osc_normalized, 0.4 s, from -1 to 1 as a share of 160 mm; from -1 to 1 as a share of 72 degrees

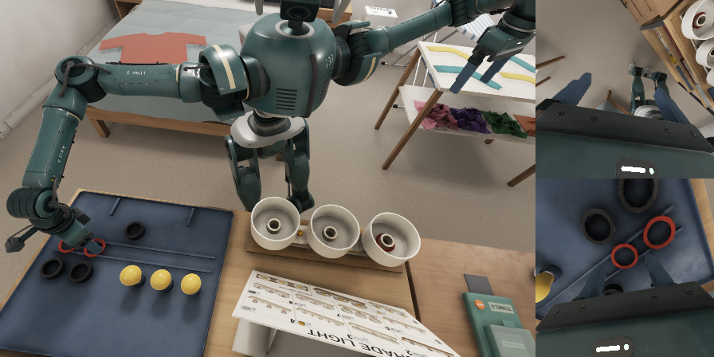R 179 -671 54, 0 1 -100, -85 -52 0, 68. L 351 332 401, 0 0 -100, 0 -100 0, 110. Base. Camera 609 -397 736, -50 31 -81, 45 89 7

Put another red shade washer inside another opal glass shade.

[0.001, 0.000, -0.144, 0.000, 0.000, 0.000, -0.24, 0.000, 0.000, 0.000, 0.000, 0.000, 0.000, -1.00, 0.000, 0.000, 0.000]
